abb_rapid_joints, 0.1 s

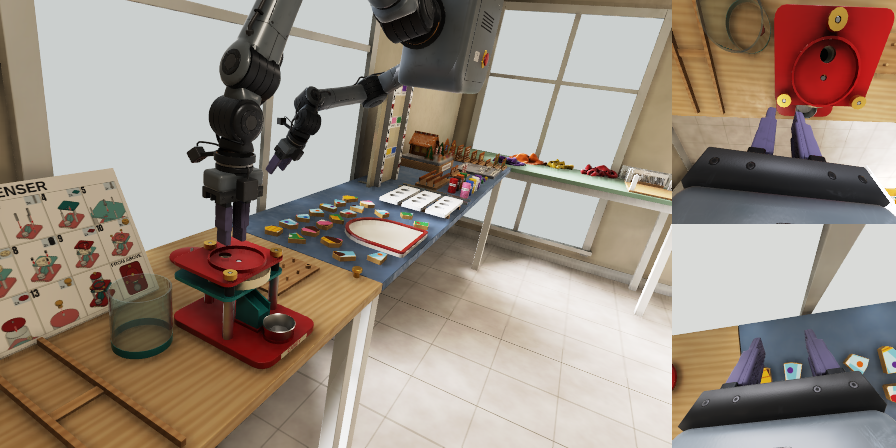R joints 53 -1 -86 74 -61 -67 -38, 486 95 198, 55 -3 -84, 1 -100 4, 57. L joints -22 114 -66 94 -1 19 -89, 118 711 240, -1 0 -100, -15 -99 0, 24. Torso joints 767. Base. Camera -370 1253 550, 43 -83 -35, -86 -50 12
T_ROB_R: MoveAbsJ [53.0,-1.5,-86.0,73.9,-60.6,-67.4,-38.2], vmax, fine, tool0;
T_ROB_R: g_MoveTo 57.0;
T_ROB_L: MoveAbsJ [-21.9,114.4,-65.9,93.7,-0.6,18.6,-89.1], vmax, fine, tool0;
T_ROB_L: g_MoveTo 24.2;
Set_torso [766.5];
Set_base [0.0,0.0,0.0];

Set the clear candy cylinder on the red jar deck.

T_ROB_L: MoveAbsJ [-21.7,114.3,-66.0,93.5,-0.8,18.8,-88.3], vmax, fine, tool0;
Set_base [0.0,0.1,0.0];
